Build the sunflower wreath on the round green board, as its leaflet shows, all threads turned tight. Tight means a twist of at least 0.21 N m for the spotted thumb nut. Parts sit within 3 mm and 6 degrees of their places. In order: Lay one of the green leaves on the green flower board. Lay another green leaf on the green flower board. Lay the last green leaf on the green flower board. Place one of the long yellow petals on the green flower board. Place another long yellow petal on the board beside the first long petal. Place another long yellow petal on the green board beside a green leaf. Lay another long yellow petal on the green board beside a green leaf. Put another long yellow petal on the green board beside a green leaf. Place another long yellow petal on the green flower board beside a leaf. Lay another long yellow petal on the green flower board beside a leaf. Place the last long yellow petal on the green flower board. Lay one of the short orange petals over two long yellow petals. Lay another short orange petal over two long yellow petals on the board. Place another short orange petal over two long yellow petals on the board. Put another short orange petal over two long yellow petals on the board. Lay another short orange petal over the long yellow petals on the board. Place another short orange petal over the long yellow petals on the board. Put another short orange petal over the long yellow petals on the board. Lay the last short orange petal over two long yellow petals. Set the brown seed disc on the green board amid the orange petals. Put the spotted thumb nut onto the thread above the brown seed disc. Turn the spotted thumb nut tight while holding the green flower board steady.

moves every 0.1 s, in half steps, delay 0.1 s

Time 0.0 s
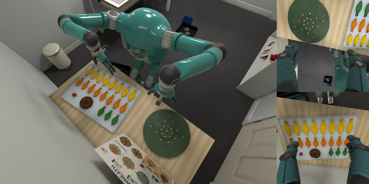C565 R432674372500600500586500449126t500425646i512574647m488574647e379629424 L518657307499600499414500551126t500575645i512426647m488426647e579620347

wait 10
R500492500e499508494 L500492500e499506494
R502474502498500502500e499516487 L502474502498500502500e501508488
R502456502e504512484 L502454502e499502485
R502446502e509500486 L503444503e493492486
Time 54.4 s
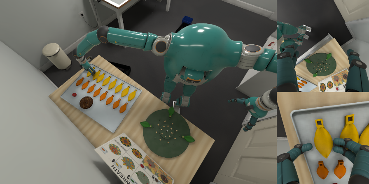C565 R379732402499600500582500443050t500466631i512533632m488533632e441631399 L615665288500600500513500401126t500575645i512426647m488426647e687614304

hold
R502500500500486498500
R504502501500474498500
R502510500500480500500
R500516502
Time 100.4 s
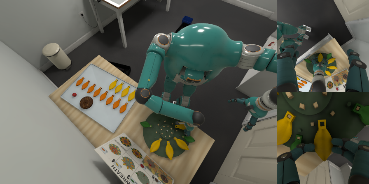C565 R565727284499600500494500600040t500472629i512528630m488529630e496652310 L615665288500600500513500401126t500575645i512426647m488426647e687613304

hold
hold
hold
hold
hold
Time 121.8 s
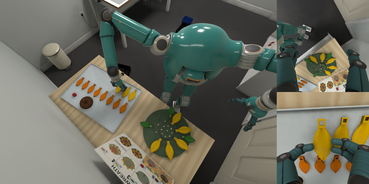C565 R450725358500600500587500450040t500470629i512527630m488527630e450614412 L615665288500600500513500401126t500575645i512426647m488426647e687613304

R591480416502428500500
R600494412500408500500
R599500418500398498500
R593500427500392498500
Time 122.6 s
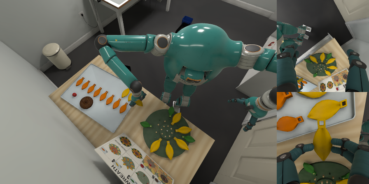C565 R488721327500600500565500576040t500470629i512527630m488527630e441630380 L615665288500600500513500401126t500575645i512426647m488426647e687614304

R567502460500392500500e515526417
R564502463500392500500e520520421
R561504465500390498500e523522427
R561508469500390498500e526522430
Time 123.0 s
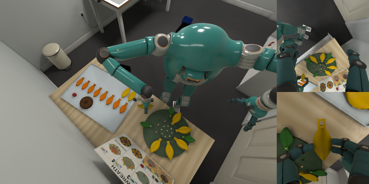C565 R500721320500600500500500600040t500470629i512527630m488527630e444636362 L614665288500600500513500401126t500575645i512426647m488426647e687613304

R558510470500392500500e530518431
R556512472498392500500e531516437
R555514474500390500500e535516438
R553512475500392500500e536514443
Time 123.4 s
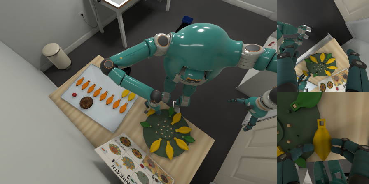C565 R514724312500600500421500561040t500470629i512527630m488527630e450640347 L615665288500600500513500401126t500575645i512426647m488426647e687613304

R547510476500402500500e532510452
R539512480500416498500e530510460
R535512483500446498500
R529512488500474500500
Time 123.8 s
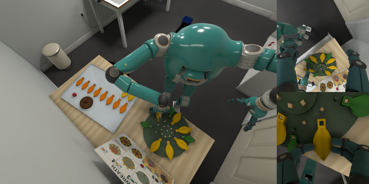C565 R524726308500600500400500499040t500470629i512527630m488527630e457643336 L615665288500600500513500401126t500575645i512426647m488426647e687613304

R518512494
R505510497498498500500t500502500i500497499m500496499
hold
hold
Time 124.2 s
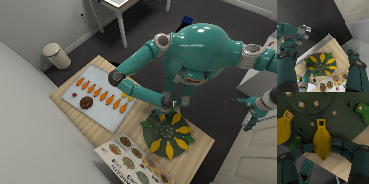C565 R527728306500600500400500492040t500470629i512527630m488527630e461645333 L615665288500600500513500401126t500575645i512426647m488426647e687613304

hold
hold
hold
R514500503506498501500
R526500504510498500500
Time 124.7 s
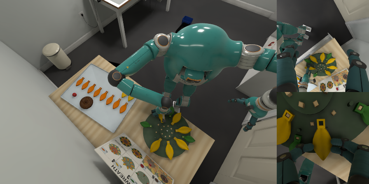C565 R527728307500600500400500492040t500470630i512526630m488526630e460645333 L614665288500600500513500401126t500575645i512426647m488426647e687613304

R526500502510498500500
R520502503508498500500
R512506503
R503510503
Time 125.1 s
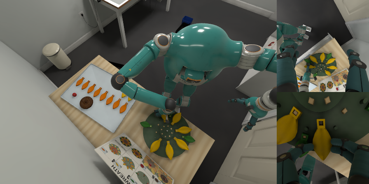C565 R532729307500600507400500490040t500470630i512526630m488526630e465647329 L615665288500600500513500401126t500575645i512426647m488426647e687613304

R498510500
R497508497
R500506498
R504504501
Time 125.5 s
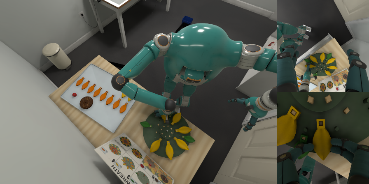C565 R532731307500600507400500490040t500469630i512526630m488526630e465648328 L615665288500600500513500401126t500575645i512426647m488426647e687613304

R502504500
R500506502
hold
hold
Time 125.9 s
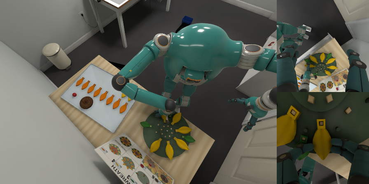C565 R532731307500600506400501491040t500469629i512526630m488526631e465648328 L615665288500600500513500401126t500575645i512426647m488426647e687613304

R500502502i500498500m500498499
R500500502t500501500i500499500m500499500
Rt500499500i500501500m500501500
R500500500t500497500i500502500m500502500
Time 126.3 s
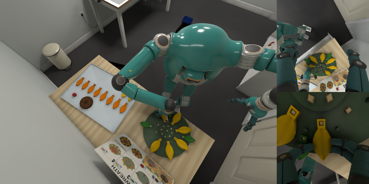C565 R532731307500600507400501491040t500469630i512526630m488526631e465648328 L615665288500600500513500401126t500575645i512426647m488426647e687614304

Rt500496500i500504500m500504500
Rt500496501
hold
R500498500t500496502i500503501m500503500
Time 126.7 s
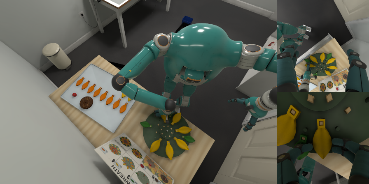C565 R532731308500600507400501490046t500467629i512530630m488530631e465648328 L614665288500600500513500401126t500575645i512426647m488426647e687613304

R500486500494500501500m500502500
R498474502485500501500t500496502i500501500
R487460503t500500501i500501500m500502501
R468452507496508499500t500502500i500501501
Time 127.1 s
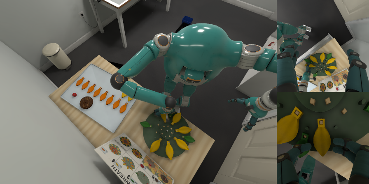C565 R531727308500600501400500490052t500463632i512532631m488532631e464647329 L615665288500600500513500401126t500575645i512426647m488426647e687614304

R433456515500530500500t500503499m500501501e449456560
R400466522500556500500e434458590
R386482531500582500500e432466610
R387494538500600500500e444474612
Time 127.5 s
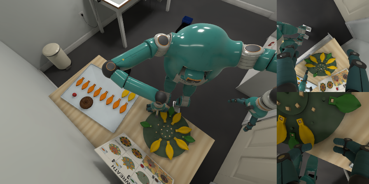C565 R515719311500600500402500519050t500465631i512533632m488533632e454638342 L615665288500600500513500401126t500575645i512426647m488426647e687613304

R397498538500608500500e455476609
R411502539502608500500e468480595
R423500540502610500500e478478587
R433498540500610502500e486476579
